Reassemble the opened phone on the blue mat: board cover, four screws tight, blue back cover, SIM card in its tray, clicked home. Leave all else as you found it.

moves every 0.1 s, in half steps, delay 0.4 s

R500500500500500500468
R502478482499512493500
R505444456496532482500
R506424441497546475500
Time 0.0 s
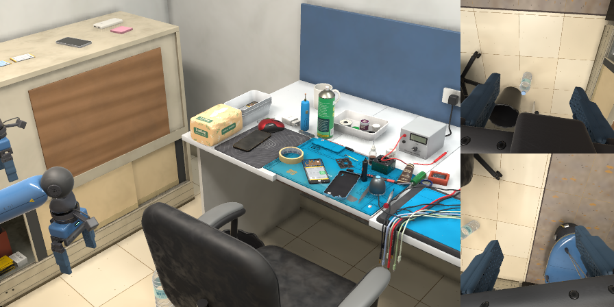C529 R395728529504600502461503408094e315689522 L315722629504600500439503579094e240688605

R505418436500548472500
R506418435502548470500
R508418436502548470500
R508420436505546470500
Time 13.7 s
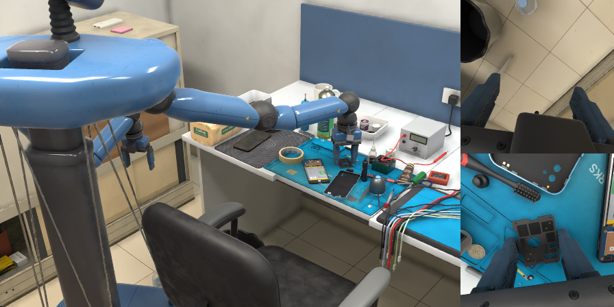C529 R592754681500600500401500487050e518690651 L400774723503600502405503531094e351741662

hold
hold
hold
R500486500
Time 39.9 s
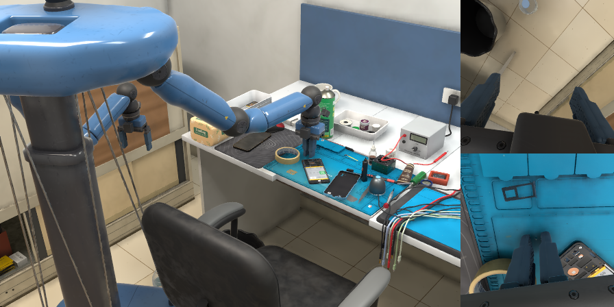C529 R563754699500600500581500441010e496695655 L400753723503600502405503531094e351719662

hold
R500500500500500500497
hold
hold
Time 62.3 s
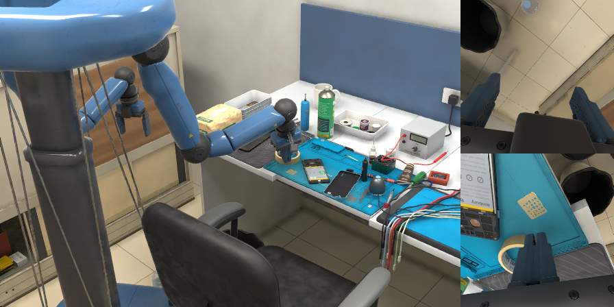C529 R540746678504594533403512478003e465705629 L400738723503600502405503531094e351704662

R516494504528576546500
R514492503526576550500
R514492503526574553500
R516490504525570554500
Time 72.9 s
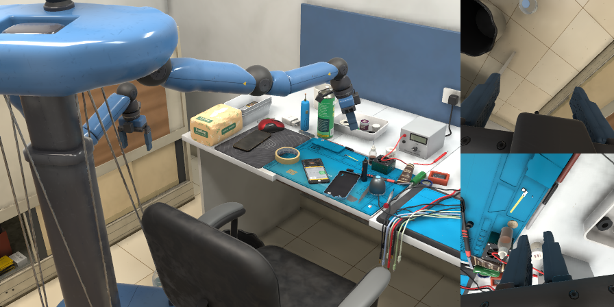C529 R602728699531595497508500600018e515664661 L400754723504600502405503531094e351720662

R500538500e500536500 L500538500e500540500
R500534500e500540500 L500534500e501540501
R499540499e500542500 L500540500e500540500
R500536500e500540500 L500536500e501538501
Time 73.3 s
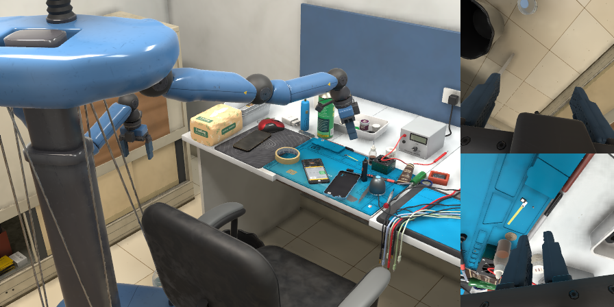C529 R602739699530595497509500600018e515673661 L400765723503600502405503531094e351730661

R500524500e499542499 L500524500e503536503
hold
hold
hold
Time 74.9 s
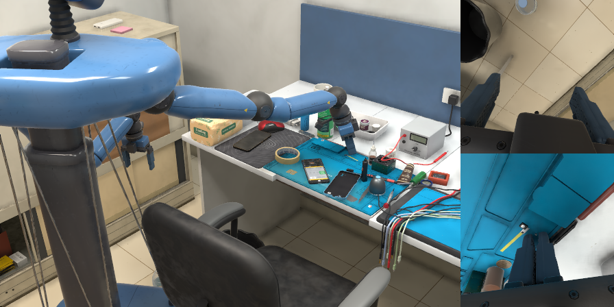C529 R602753699530595499501500600007e515685661 L400774723503600502405503531094e351741662

R500504500500500500503
R500504500500500500503
R500504500500500500503
R500504500500500500503
R500504500500500500503
R500504500500500500503
R500504500500500500503
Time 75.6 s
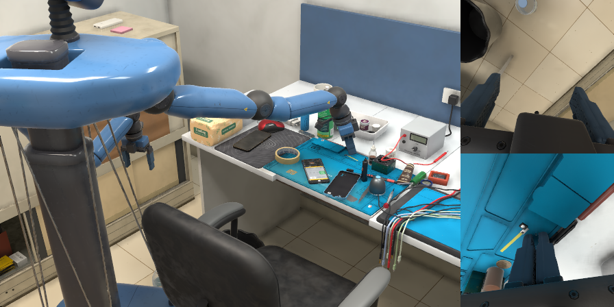C529 R602753699530595499501500600007e515685661 L400774723503600502405503531094e351741662

R499504501500500500497
hold
hold
hold
hold
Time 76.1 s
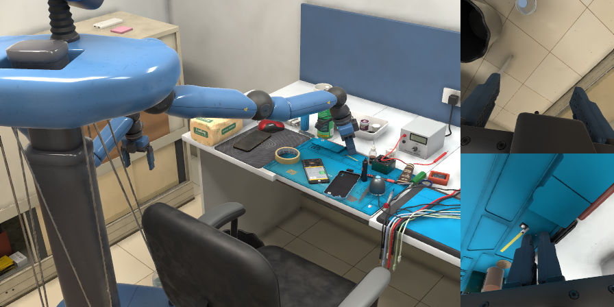C529 R602753699530595499501500600009e515685661 L400774723503600502405503531094e351741662

hold
R499504499500500500497
hold
hold
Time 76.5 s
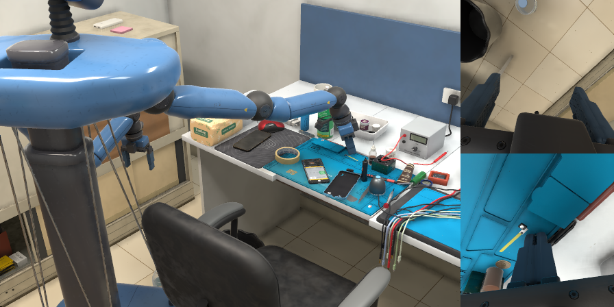C529 R602753699531595500501500600003e515685661 L400774723503600502405503531094e351741662

hold
hold
hold
R499494499
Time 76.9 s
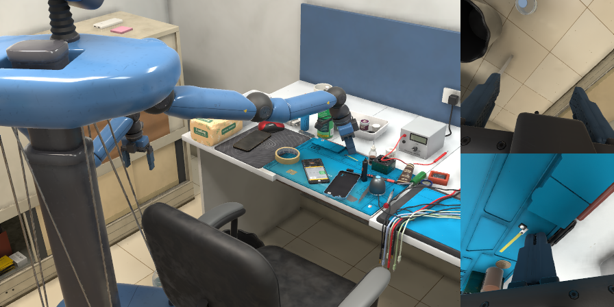C529 R602753699531595500501500600002e515686661 L400774723503600502405503531094e351741662

R499486496499500501500
R490486482
R478492466
R469498454500500503500
R464498446
R460500442500500503500
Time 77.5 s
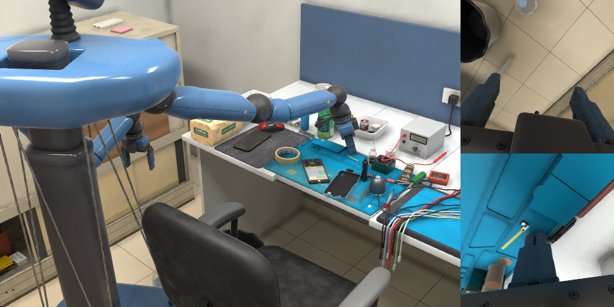C529 R601751697530595499501501600002e513691659 L400774723503600502405503531094e351741662

R458500440500500503500
R465502447499500504500
R476506462
R486510480
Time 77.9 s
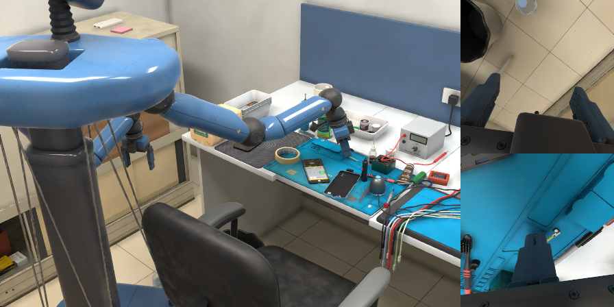C529 R593751686529596500501500600002e506709651 L400774723503600502405503531094e351741662

R496514493
R500512497500502500511
hold
hold
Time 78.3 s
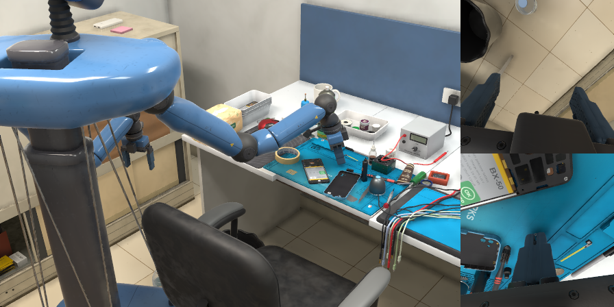C529 R588752678527596499501501600002e501716646 L400774723503600502405503531094e351741662

hold
hold
hold
hold
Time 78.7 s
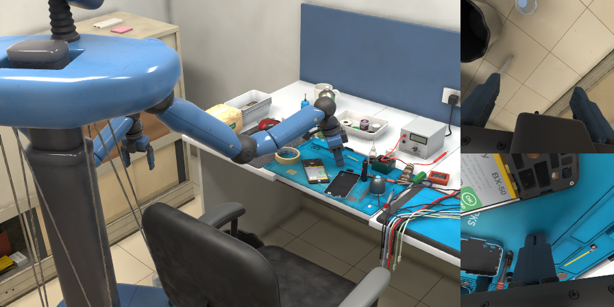C529 R588753677528596499501500600002e501716646 L400774723503600502405503531094e351741662

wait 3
R497496503501500504503
R493492501500500511500
R486492500501502521500
R480498500501502530500
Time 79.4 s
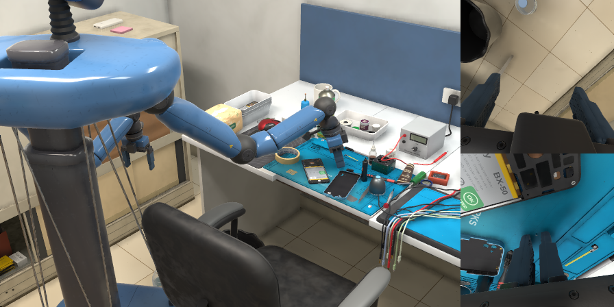C529 R588753677527596499502501600012e501716646 L400774723503600502405503531094e351741662

R476500498501502535500
R477500500500504534500
R486498500501502521500
hold
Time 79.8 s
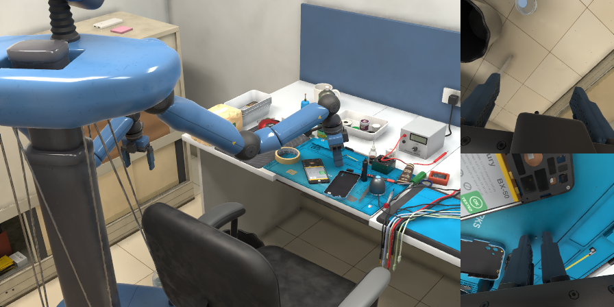C529 R585753678513599499502500600015e505711647 L400774723503600502405503531094e351741662

hold
hold
R500508500500500500494
R499514501
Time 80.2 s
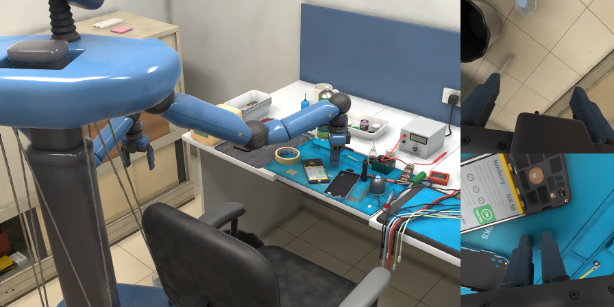C529 R581753678496600500504500600015e510705648 L400774723503600502405503531094e351741662

R497510500
hold
hold
R500502500500500500497
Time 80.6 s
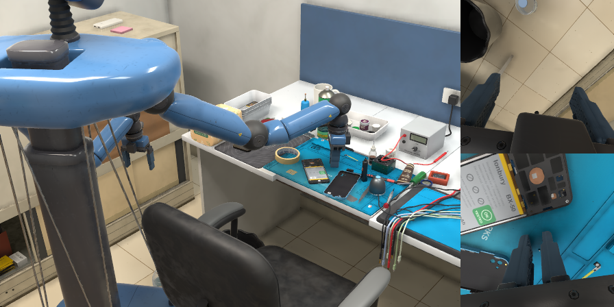C529 R581754678496600500504500600015e510705648 L400774723503600502405503531094e351741662

hold
hold
hold
hold
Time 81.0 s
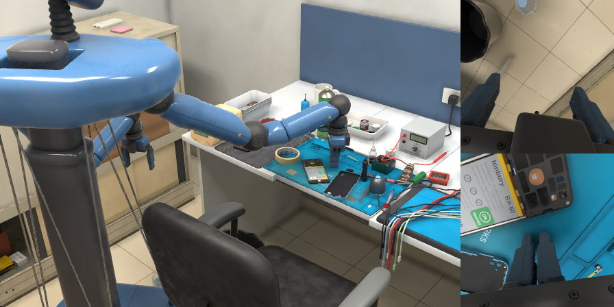C529 R581754678497600500504500600003e510705648 L400774723503600502405503531094e351741662

hold
R500484500
R500466500501504501500
R500464500513520499500
R499474501524538499500
R499488501535552502500
R500496503542560506500
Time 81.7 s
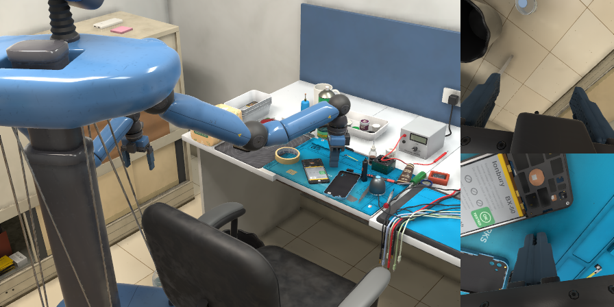C529 R581752678496600500504500600003e510705648 L400774723503600502405503531094e351741662

R500498503547562513500
R499496504548560517500
R497496503548558520500
R499496501548556526500
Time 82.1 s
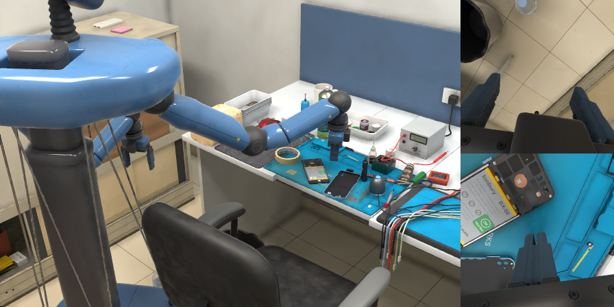C529 R581747678499598522535480592003e508712640 L400774723503600502405503531094e351741662

R499494501548552532500
R499492501549548536500
R499492499551546540500
R499492499551542543500
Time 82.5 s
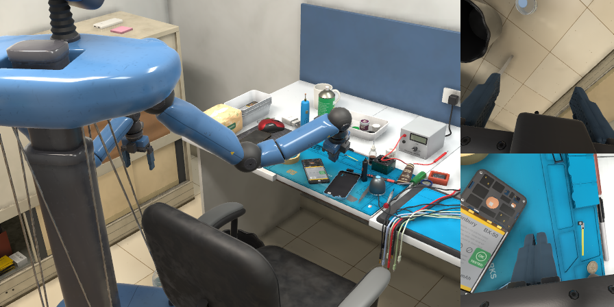C529 R581747679504584554574461555003e502720631 L400774723503600502405503531094e351741662

R499492499550536546500
R497492497549530544500
R499494499531518529500
hold
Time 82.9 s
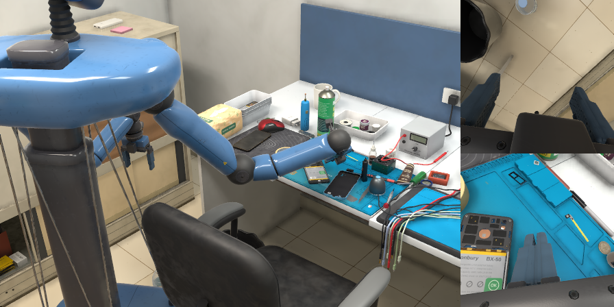C529 R581745679508560580596474510003e497725624 L400774723503600502405503531094e351741662

R500498500
hold
hold
R476504504
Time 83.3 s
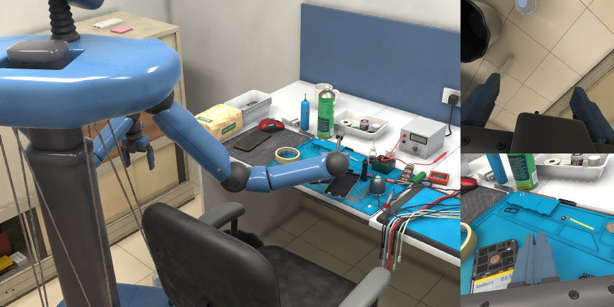C529 R580744678511538592599500488003e494727621 L400774723503600502405503531094e351741662

R456510507
R456514507
R469512505501500499500
R483514503
R494514500
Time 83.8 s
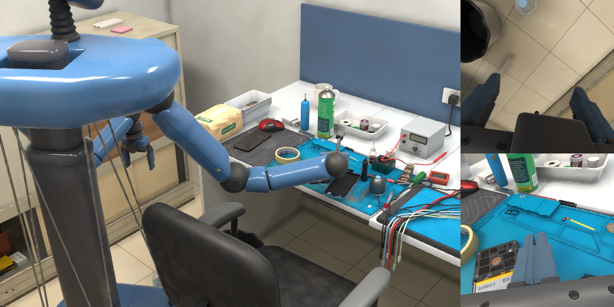C529 R577745679511538592599500488003e490730621 L400774723503600502405503531094e351741662

R500508500
hold
hold
hold
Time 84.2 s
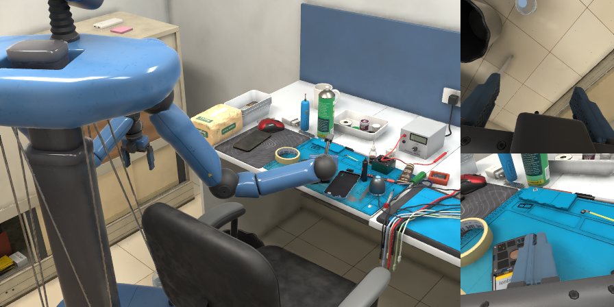C529 R571748680511538592599500488003e485733622 L400774723503600502405503531094e351741662

hold
R500502500
R500504500
R500504500
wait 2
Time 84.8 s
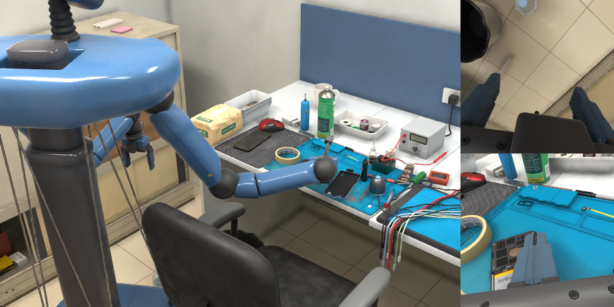C529 R571748680511538592599500488003e485733622 L400774723503600502405503531094e351741662

R499502499499500501507
hold
R500502500500500500500
hold
hold
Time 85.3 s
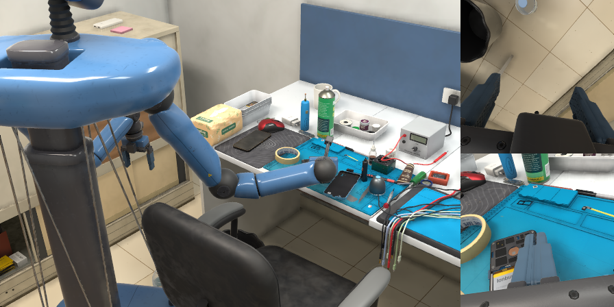C529 R571749680511538592599500488002e485733622 L400774723503600502405503531094e351741662

hold
hold
hold
R499488493
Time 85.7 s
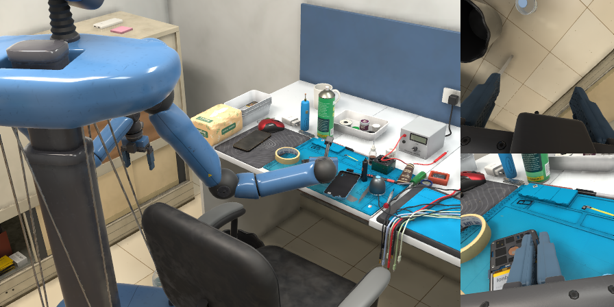C529 R571749680511538592599500488008e485733622 L400774723503600502405503531094e351741662

R502476487500500500521
R511474483
R524476482
R536478479
R540480481
R526488489
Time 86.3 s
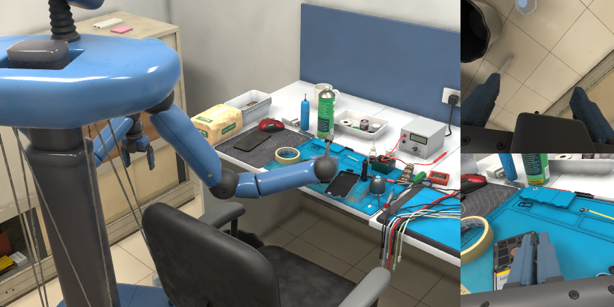C529 R572745678511538592599500488008e487732621 L400774723503600502405503531094e351741662

R507496496
hold
hold
hold
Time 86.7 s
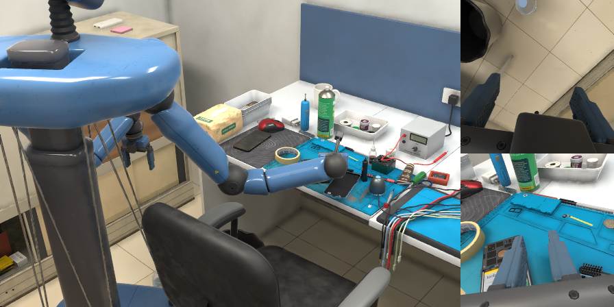C529 R579742674511538592599500489029e494728619 L400774723503600502405503531094e351741662

R503470497
R504444487499502501512
R512454452490506504500
R521480415479512507500
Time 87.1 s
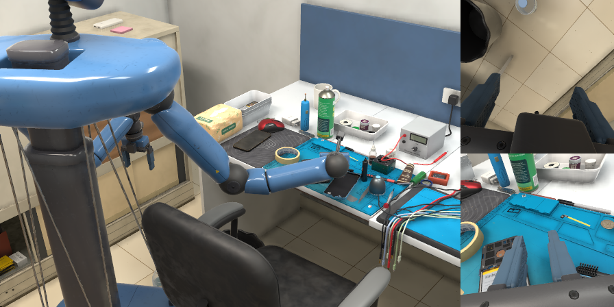C529 R579742674511538592599500488029e493728619 L400774723503600502405503531094e351741662

R529494396474514508500
R535500393474516508500
R546502399474516508500
R556502406474516508500
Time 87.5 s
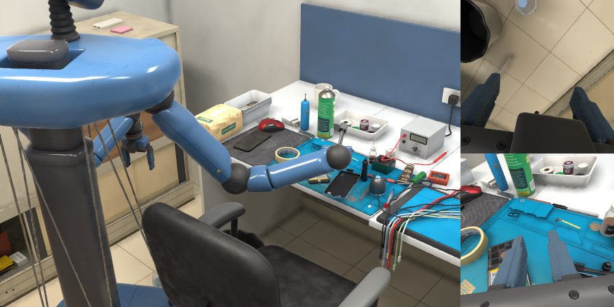C529 R582733664514545588599501483033e496726616 L400774723503600502405503531094e351741662

R569502416476518507500
R581500423474518505500
R590500429474518505500
R591502436476518507500
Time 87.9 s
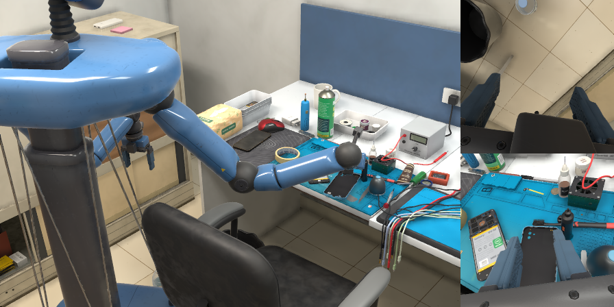C529 R592733641520562576596504471041e504718609 L400774723503600502405503531094e351741662

R570516454482514504500
R544530474487510501500
R521546487
R506548497
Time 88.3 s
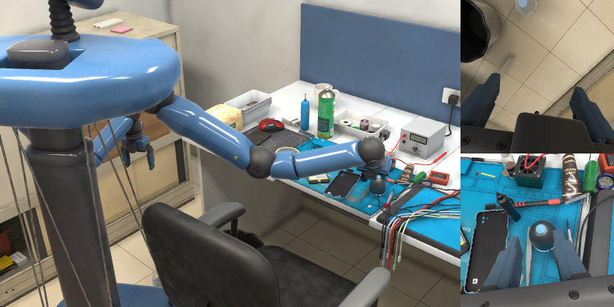C529 R611734625526576560591502458041e518699605 L400774723503600502405503531094e351741662

R500532500
hold
R501500501499500499500
hold
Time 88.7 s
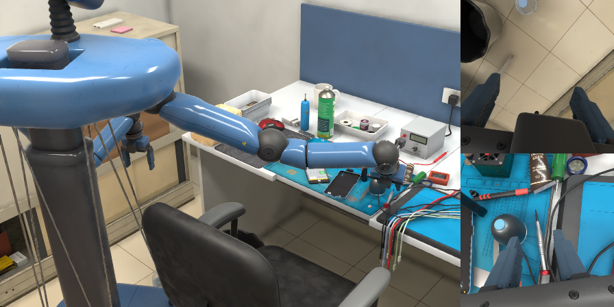C529 R616743621527579555589501455041e522691604 L400774723503600502405503531094e351741662

hold
hold
R500498500 L500502500
Re499514501 L500510500e500512500
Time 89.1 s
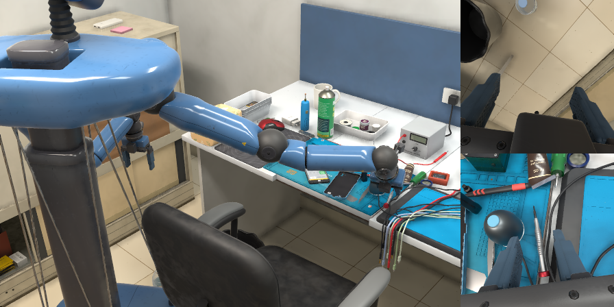C529 R617744622528579554589500454041e522691604 L400774723503600502405503531094e351741662

Re497526500 L499518499e500522500
Re497530500 L499524499e500528500
R500498500e500524500 L500522500e500524500
Re500518500 L500516500e501516501
hold
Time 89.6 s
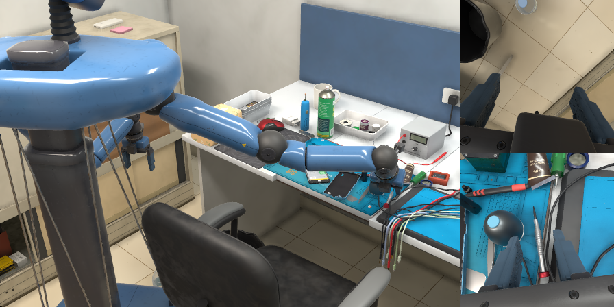C529 R617744622528579554589500454041e522694604 L400777723503600502405503531094e351743661

hold
hold
hold
R504510510503500500475
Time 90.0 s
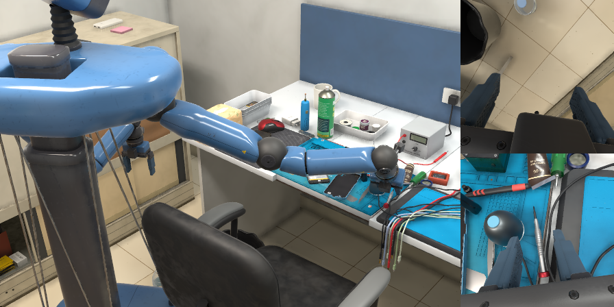C529 R617744622528579554589500454041e522698604 L400780723503600502405503531094e351747662

R511520520506498497500
R514522520506496497500
R510522513
R504524507501500499500
R500520503e520446497
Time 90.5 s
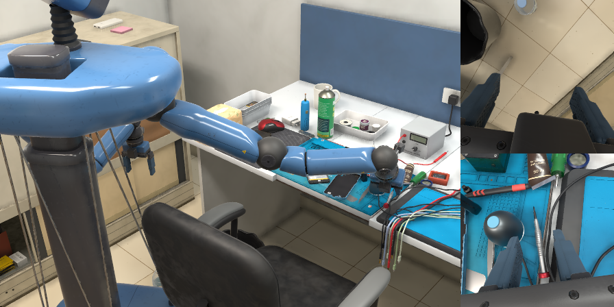C529 R617746623528578556589500455041e523696605 L400780723503600502405503531094e351747661

R499510499e517448497
hold
hold
R500500500
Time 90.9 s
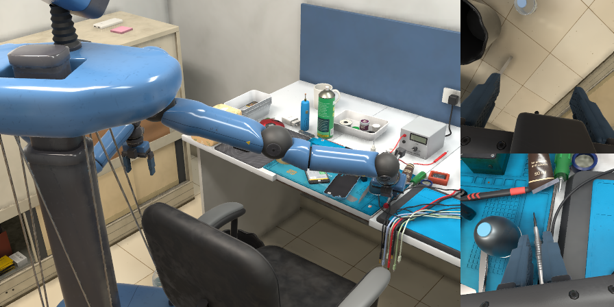C529 R619751626528576558590501456016e527684604 L400780723503600502405503531094e351747661

hold
hold
hold
hold
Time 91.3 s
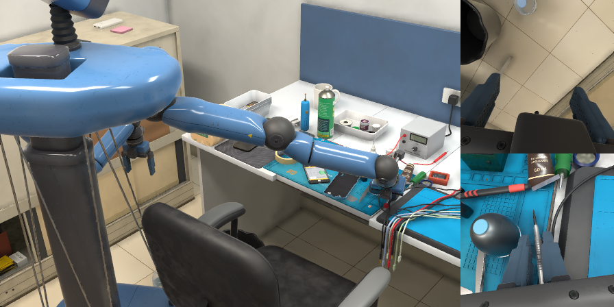C529 R619751626528576558590500456016e527681604 L400780723503600502405503531094e351747661

R500500500500500500494
hold
hold
R500500500500500500497
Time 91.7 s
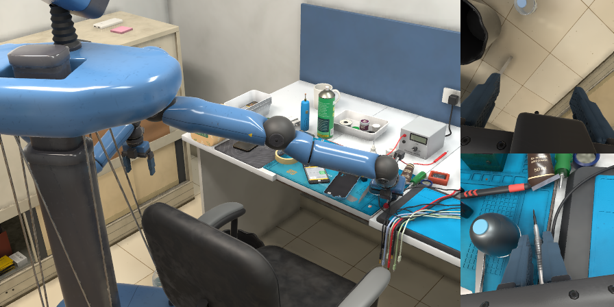C529 R619752626528576558590500456016e527681604 L400780723503600502405503531094e351747661

hold
R499500501500500500497
hold
hold
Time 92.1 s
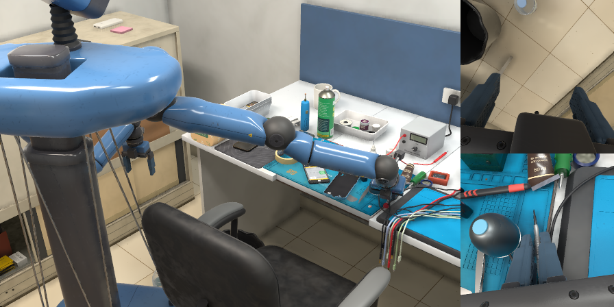C529 R619752626528576558590500456009e527682604 L400780723503600502405503531094e351747661

hold
hold
hold
hold
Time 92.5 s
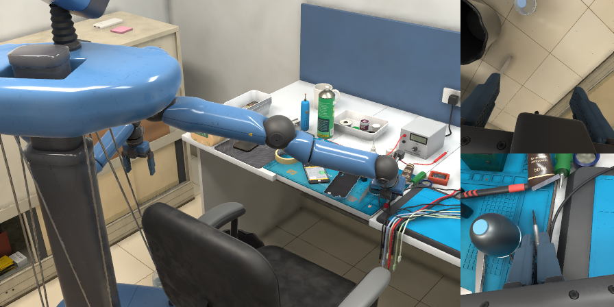C529 R619752626528576558590500456009e528681604 L400780723503600502405503531094e351747661

hold
R500498500e487552501
R497494503e476588504
R493490501e480570503
R493482501e489538500
R494474500e493522499
R496472499e496516499
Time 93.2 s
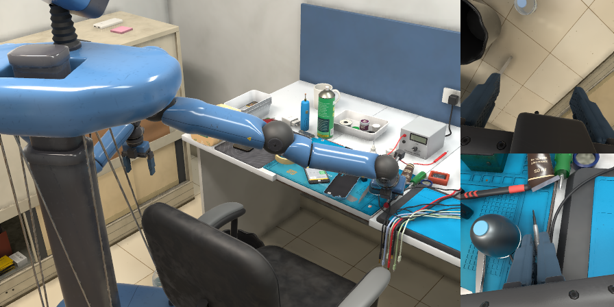C529 R619751626528577558590500456009e525690605 L400780723503600502405503531094e351747661

R499484499e499508499
R500494500
hold
hold
